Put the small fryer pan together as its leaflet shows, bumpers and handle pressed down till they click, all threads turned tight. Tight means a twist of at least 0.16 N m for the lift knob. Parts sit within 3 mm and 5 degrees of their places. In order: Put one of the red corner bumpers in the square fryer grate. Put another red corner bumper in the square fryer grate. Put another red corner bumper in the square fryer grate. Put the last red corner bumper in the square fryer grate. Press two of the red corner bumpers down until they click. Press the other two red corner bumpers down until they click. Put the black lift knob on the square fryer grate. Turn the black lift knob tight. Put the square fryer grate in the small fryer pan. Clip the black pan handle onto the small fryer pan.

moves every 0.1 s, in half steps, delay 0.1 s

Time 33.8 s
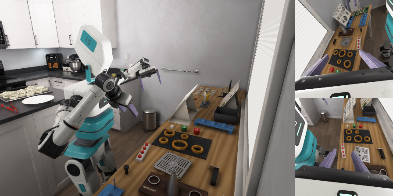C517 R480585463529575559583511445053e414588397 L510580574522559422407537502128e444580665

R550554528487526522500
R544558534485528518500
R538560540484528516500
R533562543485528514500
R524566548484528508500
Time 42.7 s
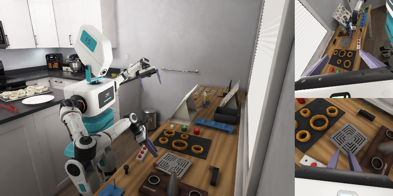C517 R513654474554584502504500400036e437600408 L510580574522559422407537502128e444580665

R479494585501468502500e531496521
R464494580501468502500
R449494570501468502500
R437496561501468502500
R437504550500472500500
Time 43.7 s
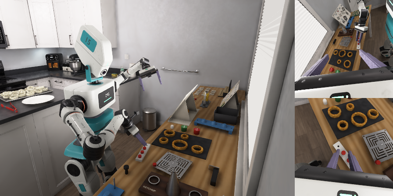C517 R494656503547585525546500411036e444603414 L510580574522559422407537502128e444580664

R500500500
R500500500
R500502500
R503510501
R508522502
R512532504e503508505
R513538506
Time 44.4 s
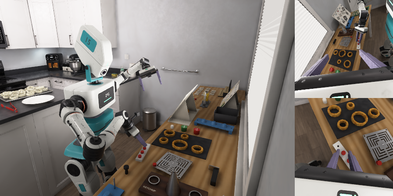C517 R495658503547585525546500411036e443604414 L510580574522559422407537502128e444580665

R510530505
R507520503
hold
hold
R500500500
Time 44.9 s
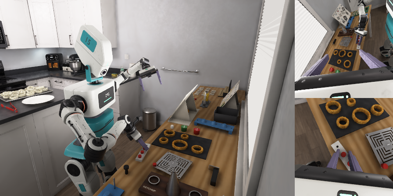C517 R498665504547585525546500411036e444607416 L510580574522559422407537502128e444580664

R500500500500500500464
hold
hold
hold
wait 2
R500496500
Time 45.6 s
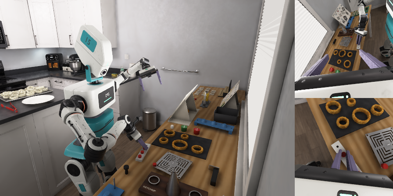C517 R498665504547585525546500411019e444607416 L510580574522559422407537502128e444580664

R500488500
R503474498500502500500
R511456496
R530454491500508500500
R555466483500514500500
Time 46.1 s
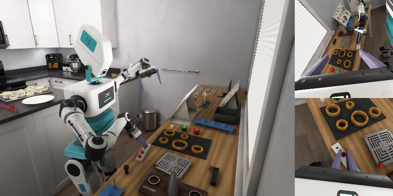C517 R498661504547585524545501411019e445604415 L510580574522559422407537502128e444580664

R576482475498520501500
R590494471500522500500
R596498470499524498500e529490525
R596498470499524498500
R587504474499522498500
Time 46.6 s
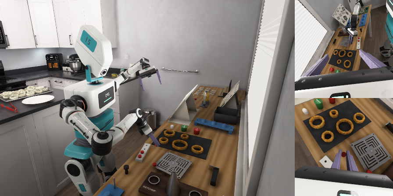C517 R519654497550585515528500404019e452601421 L510580574522559422407537502128e444580665

R570516477501518497500
R546522484501512497500
R521522492499506498500
R506516499
hold
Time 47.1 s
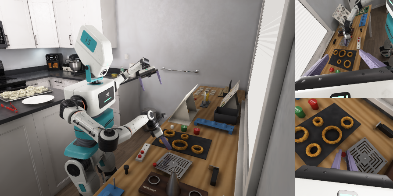C517 R535658493552585508514500401019e456602427 L510580574522559422407537502128e444580664

hold
hold
R498506501
R499510503
R499518503
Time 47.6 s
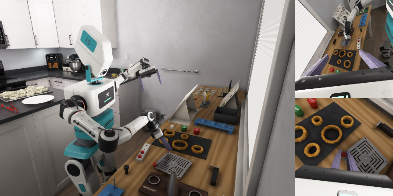C517 R535660493552585507514500401020e456603427 L510580574522559422407537502128e444580664

R500522500
R500520500
R500514500500500500516
hold
hold
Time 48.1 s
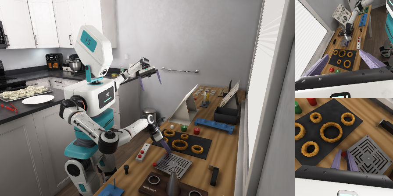C517 R535664493552585508514500401020e456605427 L510580574522559422407537502128e444580664

hold
hold
R500490500
R497478499
R483462499500504500500
R465454500500508500500
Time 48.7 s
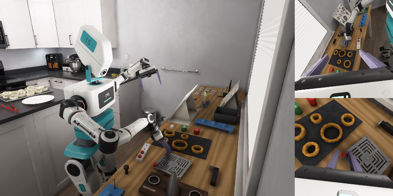C517 R535662493552585507514500401036e456604427 L510580574522559422407537502128e444580664

R440462501500516500500
R415478502500524500500e493492488
R403488502500528500500
R399492502500530500500
R397496504501532502500
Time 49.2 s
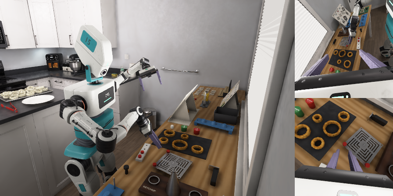C517 R517653493553584499498500400036e454602424 L510580574522559422407537502128e444580664

R397498504499532503500e516506523
R410502502498528501500e524484525
R430510500498522501500e525472522
R460518499499514503500e517478513
R485518498499506503500e508488505
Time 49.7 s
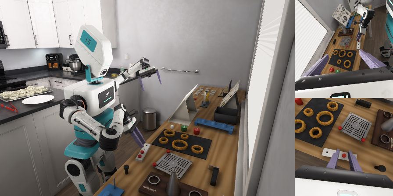C517 R492653493552584486472501404036e458601428 L510580574522559422407537502128e444580665

R496512498e502496503
Re501498502
hold
hold
R504510500e500496500
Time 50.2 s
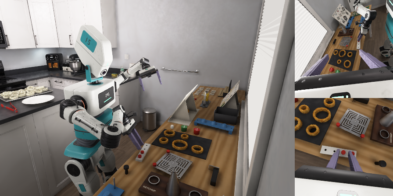C517 R490656493550585484469500405036e459599429 L510580574522559422407537502128e444580664

R510522497500502500500e501492497
R513530495e501490497
R516534495e499498498
R512528497e497508499
R508520498e496510498
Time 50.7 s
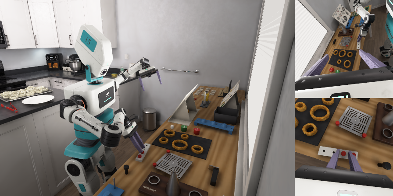C517 R493662492550585483468500405036e459598429 L510580574522559422407537502128e444580665

R503510498e498502497
hold
hold
R500500500500500500464
hold
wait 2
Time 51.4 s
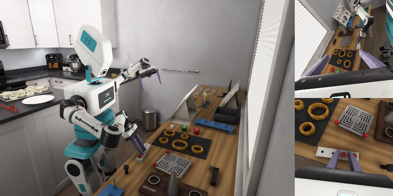C517 R494665492550585483468500405036e458599428 L510580574522559422407537502128e444580664

hold
hold
R500498500
R500490500
R500480500
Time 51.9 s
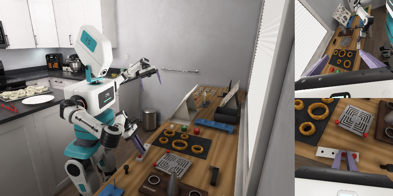C517 R494665492550585483468500405018e458599428 L510580574522559422407537502128e444580664

R506464494
R512452486
R529460466500502500500
R548476448
R560490433500504500500
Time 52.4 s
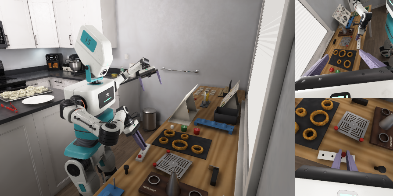C517 R497656488550585483468500405018e457594425 L510580574522559422407537502128e444580664

R563496427e462480455
R567498425501504497500
R567500425
R567500425500504500500
R567500425
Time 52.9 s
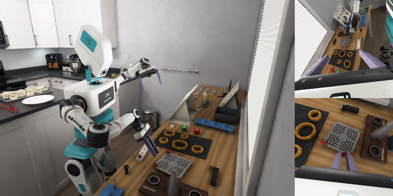C517 R515654469550585482465500406018e448590414 L510580574522559422407537502128e444580665

R566500423499504498500
R564500424e490492492
R565500426500504500500
R564500429
R553510440501502497500
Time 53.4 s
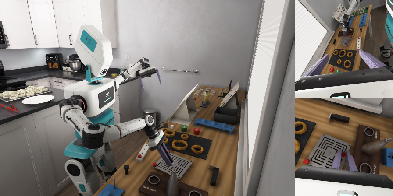C517 R533654448549585480462500408018e445588412 L510580574522559422407537502128e444580665

R539520453501502497500
R521524473499502498500
R509520492
R503512501
hold
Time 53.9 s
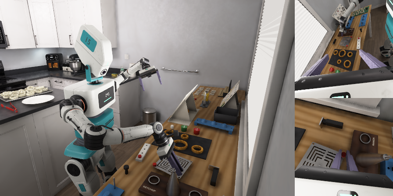C517 R543659438549585479460500408019e446591413 L510580574522559422407537502128e444580665

hold
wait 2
R501500502
hold
R503500501
R503504501
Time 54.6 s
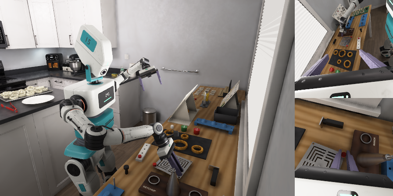C517 R543659438549585479460500408020e446591413 L510580574522559422407537502128e444580665

R501510502
R500516500
R499520498
R500518500
R500512500500500500516
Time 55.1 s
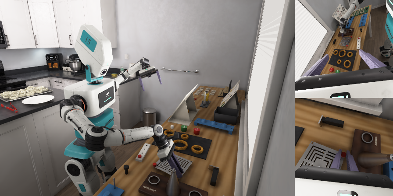C517 R543662438549585479460500408020e447593414 L510580574522559422407537502128e444580665

hold
R500502500
hold
R500498500
R498490501
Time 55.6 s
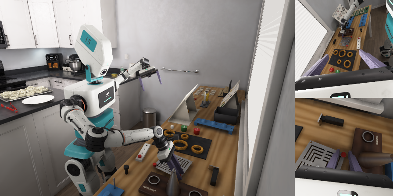C517 R543664438549585479460500408036e447593414 L510580574522559422407537502128e444580665

R498478504
R491464512
R482456525
R473462551e505478501
R464478573
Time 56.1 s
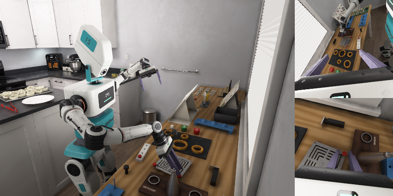C517 R541657441549585479460500408036e446591413 L510580574522559422407537502128e444580665

R456490582
R449496582
R441496580
R435496574
R428498567500502500500e515496514
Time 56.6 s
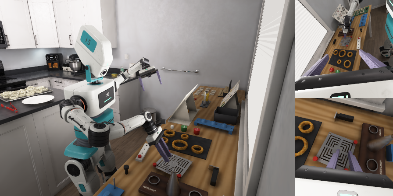C517 R528653462549584479460500408036e450589416 L510580574522559422407537502128e444580664

R422498561e515498514
R418496554 Le498498501
R414496547498500501500
R408498537
R406500531
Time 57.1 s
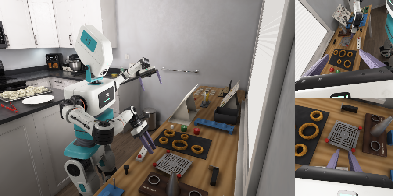C517 R506652478550584478460500409036e453589420 L510580574522559422407537502128e444580664

R419504521e510506513
R436512513e512492512
R464518506e509492511
R487518501e503502505
R497512499e500502500
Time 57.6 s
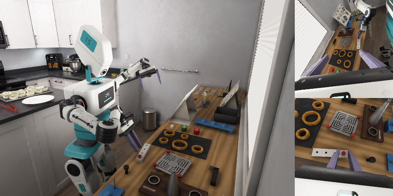C517 R487654483550584478460500409036e456590423 L510580574522559422407537502128e444580664

hold
hold
R505510497
R510522494
R514534492500502500500
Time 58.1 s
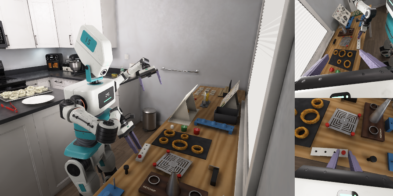C517 R487656482549584478459500409036e456591423 L510580574522559422407537502128e444580664

R515538493
R510530494
R507518496
R503510498
hold
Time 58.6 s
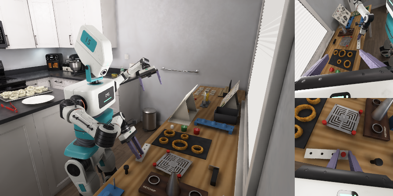C517 R490664481549584477459500409036e454595422 L510580574522559422407537502128e444580664

hold
R498498501500500500464
hold
R501500502
hold
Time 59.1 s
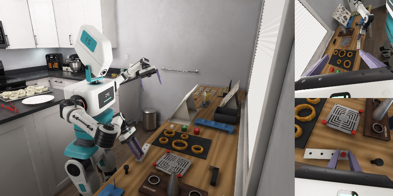C517 R490665481549584477459500409026e454595422 L510580574522559422407537502128e444580664

hold
hold
R500498500
R500492500
R502480499
R510462497
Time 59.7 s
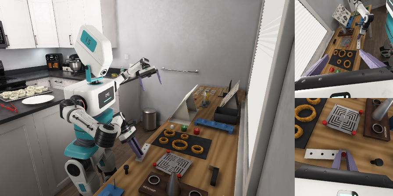C517 R490663481549584477459500409019e455595422 L510580574522559422407537502128e444580664

R523452496e500466493
R549460492500498500500e499466494
R574476488e499472494
R593490484
R602496483501498497500
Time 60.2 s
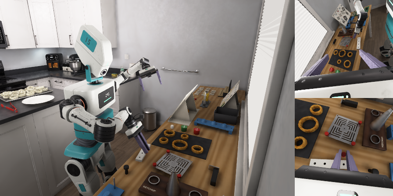C517 R503654479549584478459499409019e455587421 L510580574522559422407537502128e444580665

R604500482501496497500
R604500482
R605500484
R605498484501496497500e520496525
R604500482e523498531
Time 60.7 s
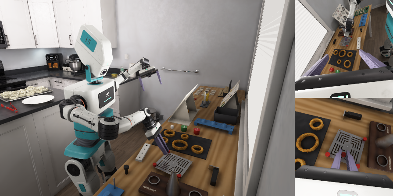C517 R531654474549584479461500408019e458587425 L510580574522559422407537502128e444580665

R604500482499496498500e528498539
R604500482 Le502502499
R602500483
R585510486501498497500
R564522490
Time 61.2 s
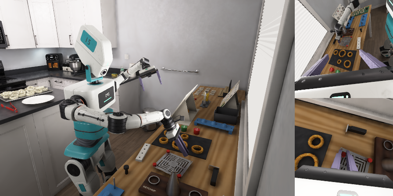C517 R559654470550584480463500407019e466586437 L510580574522559422407537502128e444580664

R539524495
R516522500499498498500
R504514500
hold
hold
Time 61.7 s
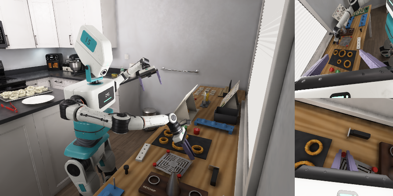C517 R566659468551584480464500407019e468590444 L510580574522559422407537502128e444580665

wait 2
R498500501
hold
R499500503
R498502504
R498506504
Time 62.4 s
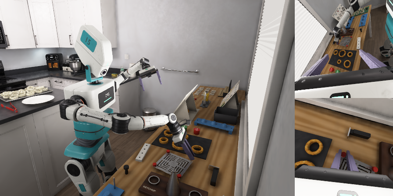C517 R566659469551584480464500407020e468590444 L510580574522559422407537502128e444580665

R500510500
R500516500
R500520500
R500518500
R500510500500500500516
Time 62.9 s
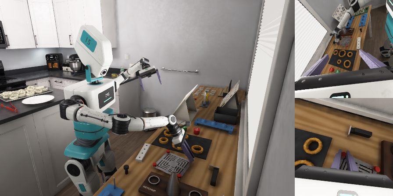C517 R566663469551584480464500407020e468592444 L510580574522559422407537502128e444580665

R500506500
hold
hold
hold
hold
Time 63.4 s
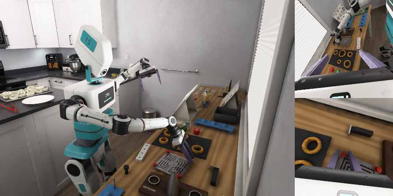C517 R566664469551584480464500407036e468593445 L510580574522559422407537502128e444580665

R500498500
R498490501
R497478499
R491464493499504498500
R481456484499510498540
R468468463499518498540
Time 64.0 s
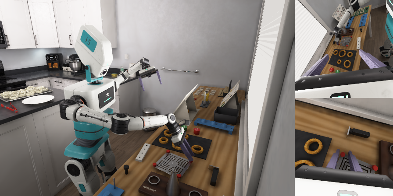C517 R564658468551583479462500408036e468590443 L510580574522559422407537502128e444580665

R461486447498526497540
R458504441497528495540
R463512445497526495540
R474514464499518498540
R487514482500510500523
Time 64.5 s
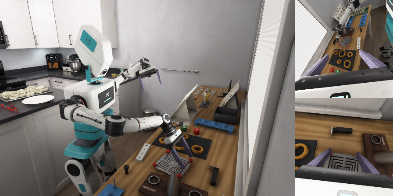C517 R555657455548581466442500418116e463588433 L510580574522559422407537502128e444580665

hold
R499504498
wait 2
R500504500
R502510499498498501500
R502518499
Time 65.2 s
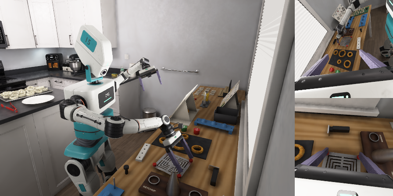C517 R554658453547581465440500420128e463589432 L510580574522559422407537502128e444580665

R500524500
R500528500
R498532501
R498540501
R498542501
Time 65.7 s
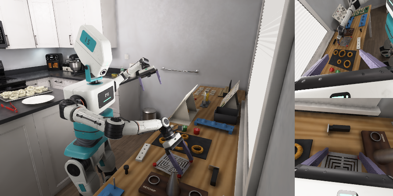C517 R554661453549580465441501420128e463591433 L510580574522559422407537502128e444580665

R498542501
hold
hold
R498536501
R498524501
R497504502
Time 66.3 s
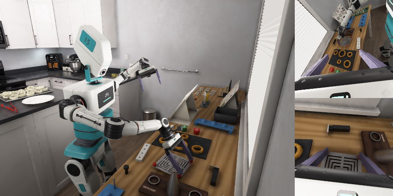C517 R554661453549579464441500420128e463592433 L510580575522559422407537502128e444580665

R491480508
R473466521
R455462534
R439480546
R430494554
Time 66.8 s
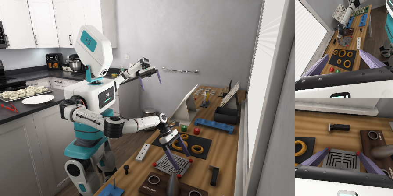C517 R548656457547581465441500419128e462588431 L510580574522559422407537502128e444580665

R423502558e498494497
R423502558
R430506554
R441512545
R461514528
